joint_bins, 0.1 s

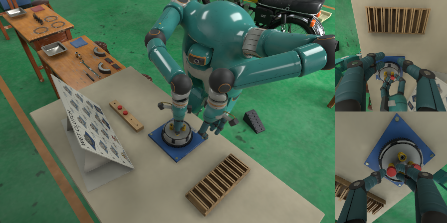R joints 107 -2 -71 50 86 -90 -148, 441 199 106, 0 -1 -100, -74 -68 0, 21, tips 0 -20 146, 12 19 147, -12 18 146. L joints 137 89 -123 110 -68 76 36, 427 347 205, -1 1 -100, 100 -1 -1, 27, tips 0 23 145, 12 -22 146, -12 -22 146. Torso joints 461. Base. Camera 882 630 848, -46 -52 -72, -76 65 1

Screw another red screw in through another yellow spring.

128 128 128 128 128 128 128 22 128 128 128 128 127 128 128 127 128 128 128 128 128 128 128 128 56 128 128 128 128 128 128 128 128 128 128 128 128 128
